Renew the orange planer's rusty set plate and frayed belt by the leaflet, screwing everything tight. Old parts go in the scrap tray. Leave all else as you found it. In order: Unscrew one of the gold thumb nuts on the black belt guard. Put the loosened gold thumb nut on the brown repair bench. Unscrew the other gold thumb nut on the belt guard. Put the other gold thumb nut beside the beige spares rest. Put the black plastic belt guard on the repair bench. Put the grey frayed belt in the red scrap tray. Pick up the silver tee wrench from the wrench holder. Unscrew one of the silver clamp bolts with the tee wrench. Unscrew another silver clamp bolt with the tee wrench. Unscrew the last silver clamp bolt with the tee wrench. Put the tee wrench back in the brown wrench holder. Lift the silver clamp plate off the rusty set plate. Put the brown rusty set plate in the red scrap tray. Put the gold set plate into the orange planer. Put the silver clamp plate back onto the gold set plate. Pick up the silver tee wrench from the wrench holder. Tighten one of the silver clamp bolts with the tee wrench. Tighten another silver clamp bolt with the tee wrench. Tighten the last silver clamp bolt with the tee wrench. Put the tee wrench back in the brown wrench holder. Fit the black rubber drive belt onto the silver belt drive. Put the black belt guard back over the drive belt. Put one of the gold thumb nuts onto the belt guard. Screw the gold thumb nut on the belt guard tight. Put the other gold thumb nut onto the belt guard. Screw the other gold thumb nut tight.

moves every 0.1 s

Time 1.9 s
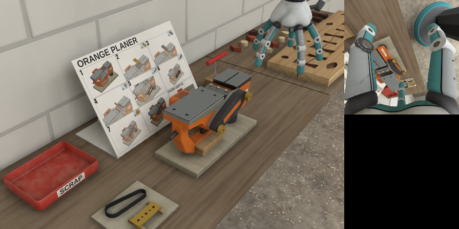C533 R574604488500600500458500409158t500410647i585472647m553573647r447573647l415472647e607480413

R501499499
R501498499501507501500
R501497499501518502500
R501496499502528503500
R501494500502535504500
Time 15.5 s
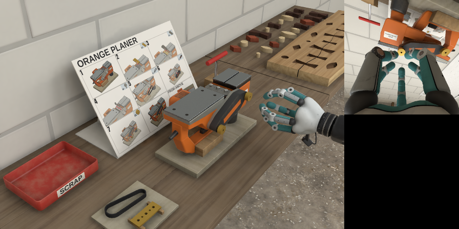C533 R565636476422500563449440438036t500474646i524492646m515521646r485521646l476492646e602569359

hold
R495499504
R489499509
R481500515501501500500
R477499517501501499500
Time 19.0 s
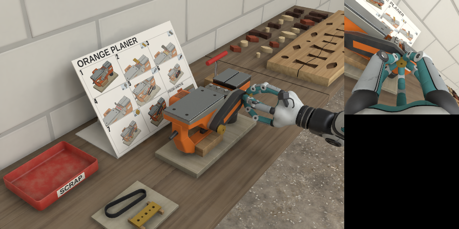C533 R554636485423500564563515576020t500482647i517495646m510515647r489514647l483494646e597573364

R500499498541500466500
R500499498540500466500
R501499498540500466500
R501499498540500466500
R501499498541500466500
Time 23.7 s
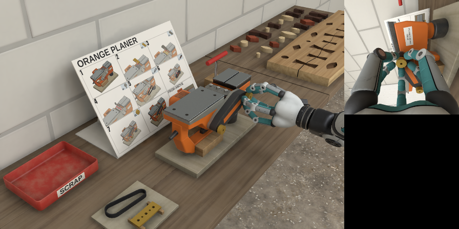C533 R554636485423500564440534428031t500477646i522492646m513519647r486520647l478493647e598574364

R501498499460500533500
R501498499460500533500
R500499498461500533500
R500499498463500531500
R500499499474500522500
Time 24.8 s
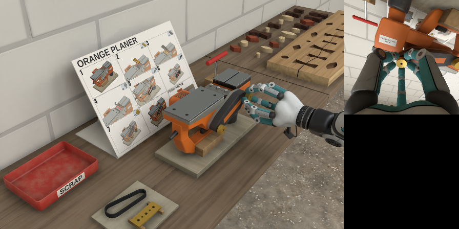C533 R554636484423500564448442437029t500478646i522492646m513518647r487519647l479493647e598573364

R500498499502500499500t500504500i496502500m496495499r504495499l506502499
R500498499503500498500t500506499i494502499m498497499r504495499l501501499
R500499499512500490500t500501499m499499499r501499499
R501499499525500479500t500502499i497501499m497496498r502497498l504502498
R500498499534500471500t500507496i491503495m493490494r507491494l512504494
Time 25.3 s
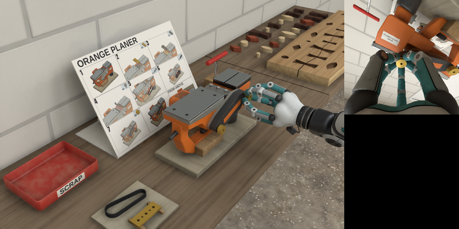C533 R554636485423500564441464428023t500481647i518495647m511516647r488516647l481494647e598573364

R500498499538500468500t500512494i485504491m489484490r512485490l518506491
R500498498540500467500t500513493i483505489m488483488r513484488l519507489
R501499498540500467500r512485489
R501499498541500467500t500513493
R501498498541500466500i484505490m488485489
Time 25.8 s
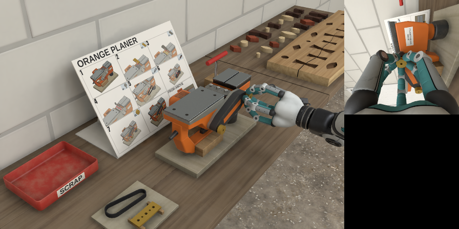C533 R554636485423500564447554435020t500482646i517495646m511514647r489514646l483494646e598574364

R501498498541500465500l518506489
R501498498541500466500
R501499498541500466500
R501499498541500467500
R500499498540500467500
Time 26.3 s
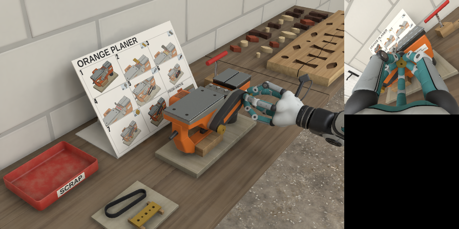C533 R554636485423500564493599491020t500482646i517495646m511514647r489514646l483494646e598574364

R501499498541500466500
R501499498541500465500
R501499498541500466500
R501499498541500466500
R501499498541500466500
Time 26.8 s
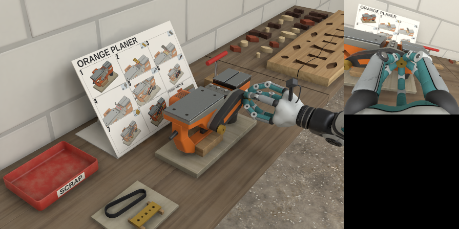C533 R554636485423500563552557564020t500482646i517495646m511514647r489514646l483494646e598573364

R501499498541500466500m487486489r513486489l518505490
R501499498541500466500
R501499498541500466500
R501499498541500466500
R501499498540500467500
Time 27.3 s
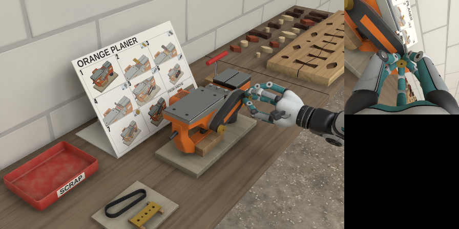C533 R554636485423500563559463572020t500482646i517495646m510514647r489514646l483494646e598573364

R501499498540500467500
R501499498541500466500
R501499498542501465500
R501499498541501466500
R501499498540500466500i483503490l518506490
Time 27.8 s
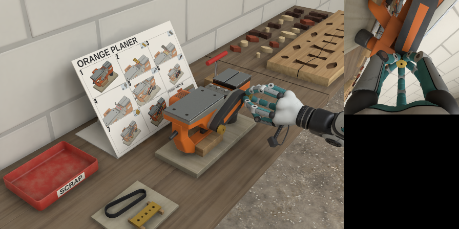C533 R554636484423500564514402516020t500482646i517495646m510514647r489514646l483494646e598573364

R501499499539500468500
R501499499536500470500
R501499499525500479500
R501499498511500491500
R501499498503500498500
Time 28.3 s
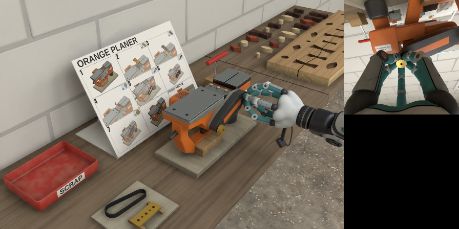C533 R554636484423500563472410466020t500482646i516494646m510514647r489514646l482494647e598573364

hold
Rt500512494i485504492m488487491r512487491l517505491
R501499499499500501500t500505497i493502496m494494496r506494496l508502496
R501499499498500501500t500499500i500499500m501500500r500499500l501500500
R501499499498500501500r499500500l499500500
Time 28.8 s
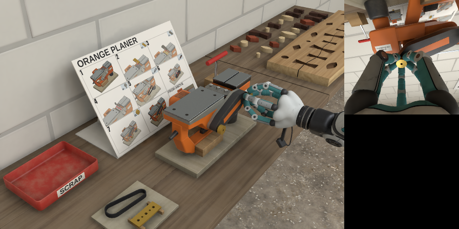C533 R554636484423500563472410466021t500481646i517494646m511515647r489515647l482494647e598573364

R501499499498500502500t500499500i500500499m500500499r499500500
R500499499493500506500i500500499m499500499r499500499l499500499
R500499499487500511500t500498499i501500499m500501499r499501499l498499499
R500498498478500519500t500497500i503499500m501502499r498503499l497498500
R501498498469500526500i503499500m501503499
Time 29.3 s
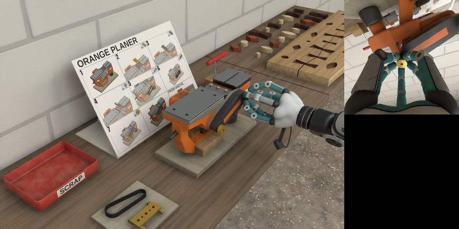C533 R554636484423500564488402486027t500478646i519493646m513517647r487517646l479493646e598573364

R500498499464500530500m501502500
R500499499462500532500l499500500
R500499499460500533500
R500498498460500534500
R500498498460500534500
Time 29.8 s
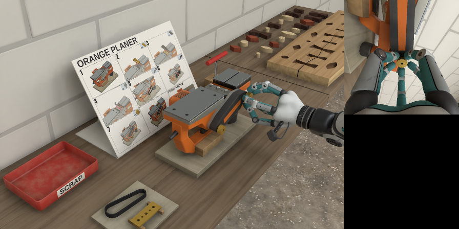C533 R554636484423500564543426552031t500477646i522493646m514519647r486519646l478493647e598573364

R500499499460500533500t500499500
R501498499461500533500
R500498499461500534500
R500499498460500534500
R500499499460500533500
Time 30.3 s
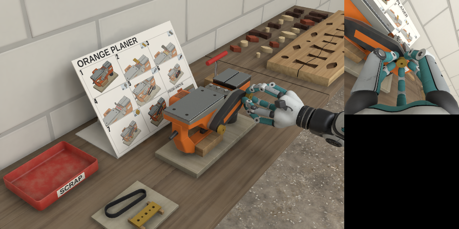C533 R554636484423500564563513576031t500476646i522493646m514519647r486519646l478493647e598573364

R501498499460500533500
R500498499461500534500
R500499498461500534500
R500499498460500533500
R501498498460500533500
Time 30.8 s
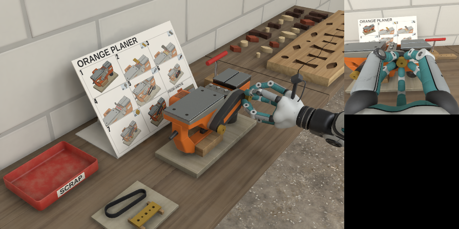C533 R554636484423500564529589535031t500476646i522493646m514519647r486519646l478493647e598573364

R500498499460500534500
R500499499460500534500
R500499499460500533500
R500499498461500533500
R500498498461500533500
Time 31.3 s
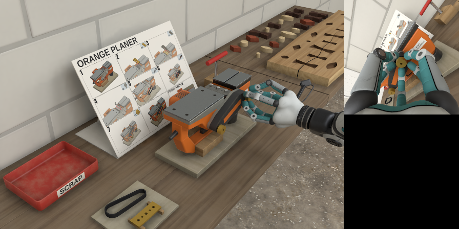C533 R554636484423500564470588464031t500476646i522493646m514519647r486519646l478493647e598573364

R500499498460500533500
R501498499460500534500
R500498499460500534500
R500498499460500533500
R500498499460500533500
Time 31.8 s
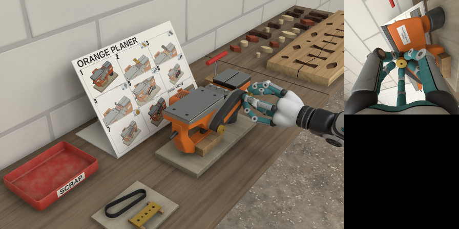C533 R554636484423500564437512423031t500476646i522493646m514519647r486519646l478493647e598573364

R500499498461500533500
R500499498462500532500
R500499499470500525500
R501498499485500513500
hold
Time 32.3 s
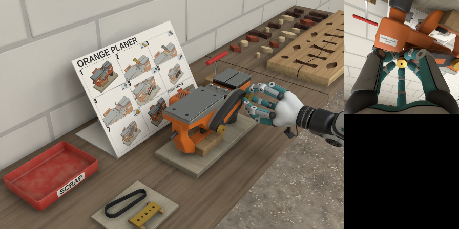C533 R554636484423500564448442437031t500476646i522493646m514519647r486519646l478493647e598573364

hold
R500498499500500500500
hold
R500499498
R500499498t500503500i498501500m498498500r502498500l503501500
R500499499501500499500t500505500i497501500m497496500r503497500l505501500
R500498499502500498500l505502500
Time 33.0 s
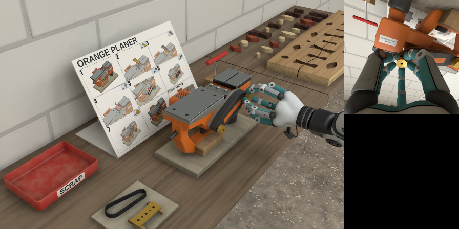C533 R554636484423500564448442437027t500479646i520493646m512517647r487518646l480493647e598573364

R500498498502500498500t500505500i496501500m497496500r503496500l505502500
R500498498508500493500t500503500i496501500m500500499l501500499
R500499499521500483500t500500499i496502500m500500499r500499500l500500499
R500499499532500474500t500504498i497501498m497495497r503497498l506502497
R500498499538500469500t500509496i491503495m492489494r508491494l513505494
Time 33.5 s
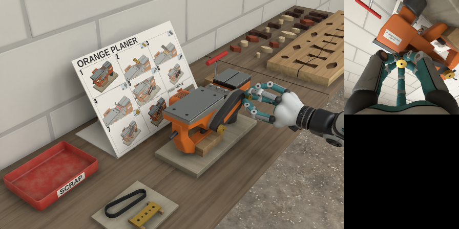C533 R554636484423500564438475425024t500481647i518495647m511516646r487516647l481493647e598573364

R500498498540500467500t500513494i485504491m489484491r512486490l519507490
R500499498540500466500t500513493i483504490m488484490r513485489l519507489
R500499498540500466500l518507490
R500499498541500466500t500513493r512487490
R500499498542500466500
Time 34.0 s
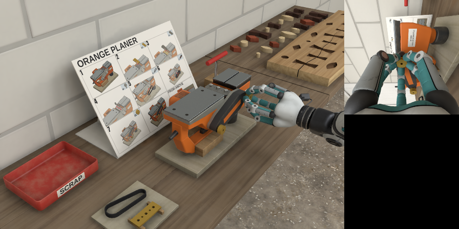C533 R554636484423500564452566442020t500482647i517495646m511514646r489514646l483494647e598573364

R500499498541500466500m488486490
R500499498540500466500
R501499498540500466500
R501499499540500466500
R500499499541500466500i483503490r513487490l517508490
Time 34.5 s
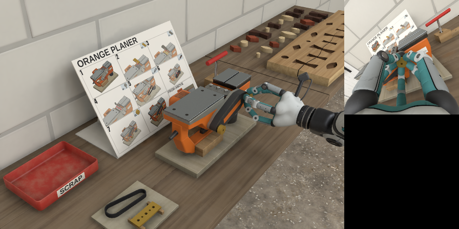C533 R554636484423500564508599509020t500482647i517495646m511514646r489514646l483494647e598573364

R500499498541500466500
R501499499541500466500
R501499499541500466500
R501499499541500466500
R501499499541500466500
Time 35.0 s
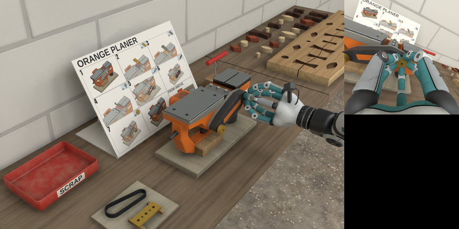C533 R554636484423500564557545569020t500482647i517494646m511514647r489515646l483495647e598573364

R501499499541500466500
R501499499541500466500
R501499499541500466500
R501499499540500466500i483503490m486487490l517506490
R501499499540500467500
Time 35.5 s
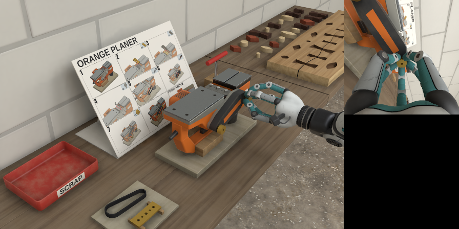C533 R554636484423500563555451568020t500482647i517494646m511514647r489515646l483495647e598573364

R501499499541500466500
R501499499542500466500
R500498498541501466500
R500498498541501466500
R500498499539500467500
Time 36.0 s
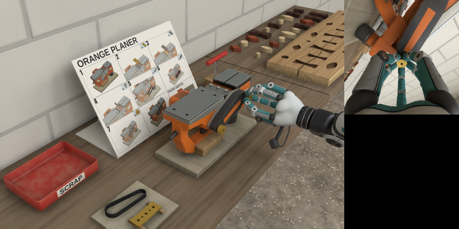C533 R554636484423500564511402514020t500482646i517494646m511515647r489515646l483494647e598573364

R501498499537500469500
R501498498530500476500
R500498498516500487500
hold
hold
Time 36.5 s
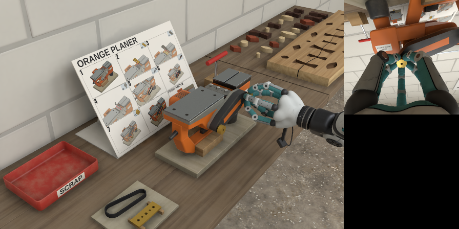C533 R554636484423500564471411465020t500482647i517494646m511515647r489515646l483494647e598573364

R500499498499500501500t500511494i486502492m489489492r511490492l514505492
R500499498498500502500t500504498i494501497m496496497r504496497l505502497
Rt500499500i501500500m500501500r499500500l500499500
R500498499497500502500
R500498499491500507500t500499500i501500500m500501500r500500499l500500499
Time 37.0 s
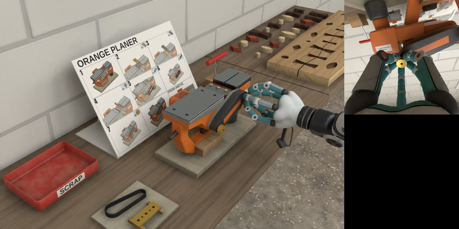C533 R555636484423500564474409469024t500481647i518494646m512516647r488516647l482494647e598573364

R500499499484500513500m500501500r500501500
R500499499475500521500t500498500i502499500m501502500r499502500l498499500
R500499498468500528500t500497500i504499500m502503500r498503500l497498500
R500498498463500531500
R501498499461500533500i502500500r499501500l497499500
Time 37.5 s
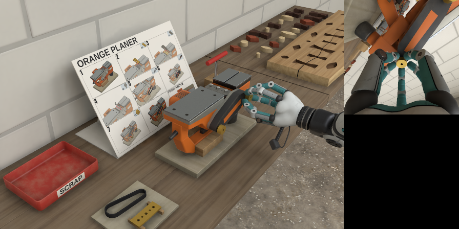C533 R554636484423500564514402517030t500478647i522493646m514519647r486518646l479493647e598573364

R501498499461500534500l499500500
R500499499460500534500
R500499499460500533500m500500499
R500498499460500533500t500499500
R500498498461500533500
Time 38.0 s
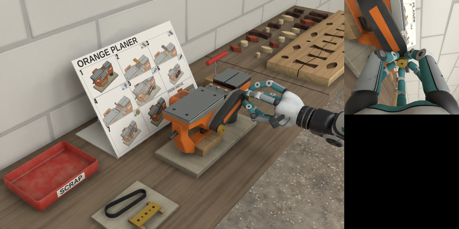C533 R554636484423500564556453568031t500477647i522493646m514519647r486519647l478493647e598573364

R500498498461500534500
R500499498460500534500
R501499499460500534500
R501499499461500533500
R500499499461500533500
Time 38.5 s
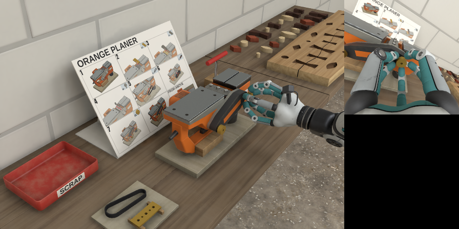C533 R555636484423500564554554565032t500476647i522493646m514519646r486519647l478493647e598573364

R500498499460500534500
R500498498460500534500
R500499498460500533500
R500499499460500533500
R500498499461500534500
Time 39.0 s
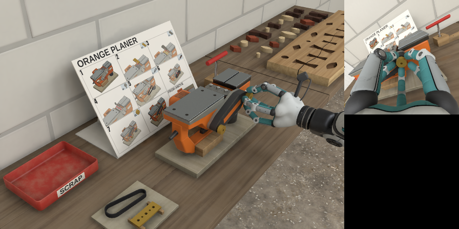C533 R554636484423501564503600502032t500476647i522493646m514519646r486519647l478493647e598573364

R500498498461500534500
R500499498460500533500
R501499499460500533500
R501498499460500534500
R500498499460500534500
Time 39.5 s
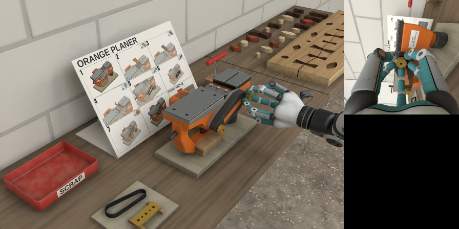C533 R555636484423500564449560438032t500476647i522493646m514519646r486519647l478493647e598573364

R500498498460500533500
R500499498461500533500
R500499499461500533500
R500499499461500533500
R500498499463500531500
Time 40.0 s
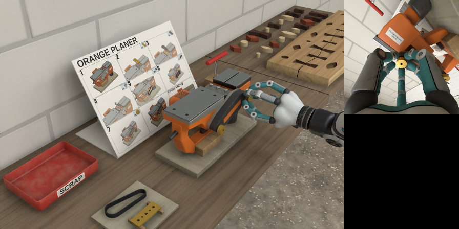C533 R554636484423500564439469427032t500476647i522493646m514519646r486519647l478493647e598573364

R501498498474500522500
R500498498489500510500
hold
R500499499
Rt500502500l501501500
Rt500505500i497501500m498497500r503497500l504502500
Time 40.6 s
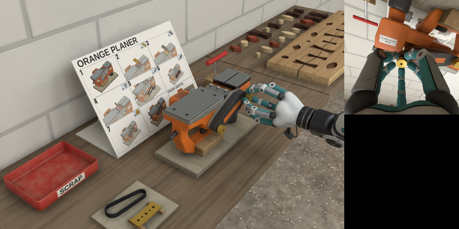C533 R554636484423500564448442437031t500477647i522493646m514519646r486519647l478493647e598573364

R500498499501500499500t500506500i496501500m497497500r503496500l505502500
R500498499502500498500t500506500i496501500m497497500r503496500l505502500
R500498498503500497500i496501500m497496500r503496500l506502500
R500498498512500490500t500501499i496501500r500500499l501500499
R500499498525499479500t500504498i499500499m499499499r502498498l503501498
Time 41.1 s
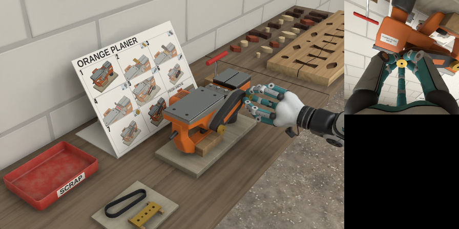C533 R555636484423500564444451433023t500481648i519494647m511516647r488516648l482494648e598573364

R500499499534499472500t500509496i492502496m495493496r506492495l510504495
R500499499538500468500t500514493i486504492m492488492r511486492l517507491
R500499498540501467500t500516491i482505489m490484489r513483489l520508488
R500499498540500467500t500515492i483504490
R500499498540500466500r512485489l518507489
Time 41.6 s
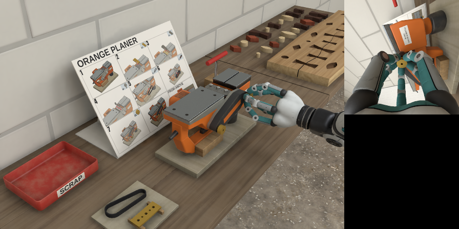C533 R555636484423500564441537428020t500483647i517495646m511515646r489515647l484494647e598573364

R500500498541500466500
R500500498541500466500
R501500498541500466500
R501500498541500466500
R501500498540500466500
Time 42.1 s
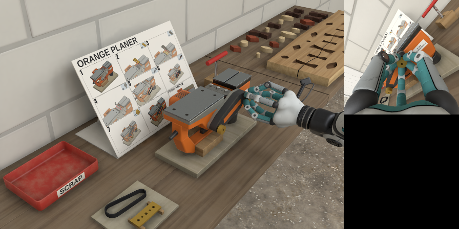C533 R554636484423500563487598484020t500483647i517495646m511515646r489514646l484494647e598573364

R501500498540501466500
R501500499541501466500
R501499499541500466500
R501499499541500466500i482503490m489486490r512486490
R501499499541500466500
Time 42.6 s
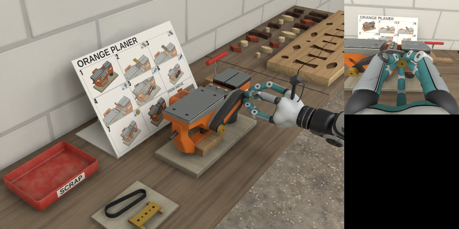C533 R554636484423500563544572554020t500483647i517495646m511515646r489515646l484494647e598573364

R501499499541500466500
R501499499541501466500
R501499499541501466500
R501499499541500466500
R501498499540500466500
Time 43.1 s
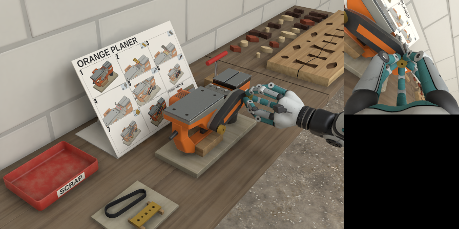C533 R554636484423500563562482576020t500483647i517494646m511515646r489515646l484495647e598574364

R501498499540500466500
R501498499540500466500
R501498498541500466500
R501498498542500466500
R501498498542500466500
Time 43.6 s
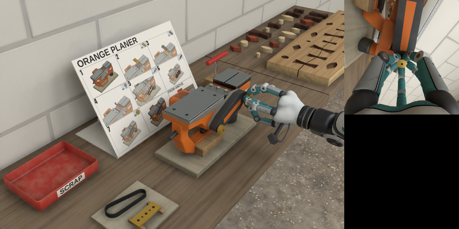C533 R555636484423500563525408531020t500483647i517495646m511515646r489515647l484495647e598573364

R501498498541500467500
R500498498539500468500
R500498498536500470500
R500498498525500479500
R500498498511500491500
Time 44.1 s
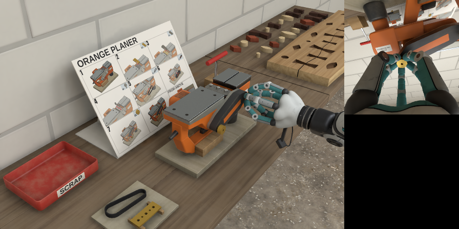C533 R555636484423500564473409468020t500483647i517494646m511515646r489515647l484495647e598573364

R500498498503500498500
hold
Rt500513493i484503491m489488491r511488491l516507490
Rt500506497i492501496m495494496r505494496l507503496
R500499498499500501500t500499500i500500501m501500500r500500501l500499500
R500499498498500502500i501500500r500501500
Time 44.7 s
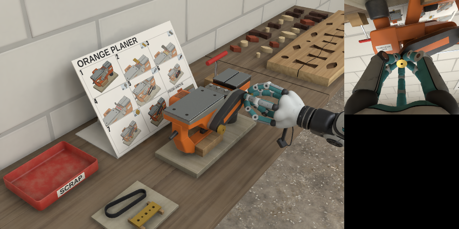C533 R555636484423500564472410467023t500481648i518494647m512516646r488516647l482494647e598573364

R500499498498500502500m500501500l500500499
R500499499493500506500t500500499i501500499m500501499r500500499l500500499
R500499499487500511500t500499499i502500499m501502499r499501499l499500499
R500498498478500518500t500495500i505498500m503504500r497504500l495498500
R500498498469500526500t500495500r497504500
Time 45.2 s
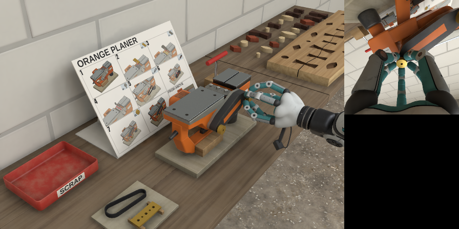C533 R555636484423500564493401492030t500478647i522493646m514519646r487518647l479493647e598573364

R500498499464500531500t500497500i502499501m501502501r498502500l497499500
R500499499462500532500r500499500
R501499499461500533500m499499500r501499500
R501498498460500534500
R500499498460500534500
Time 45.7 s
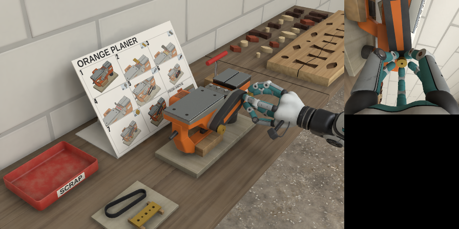C533 R555636484423500564547433557032t500476647i523492647m514519647r486519647l477492647e598573364

R500498499460500533500
R500499499460499533500
R501498499461500534500
R501499499460500534500
R500498498460500533500
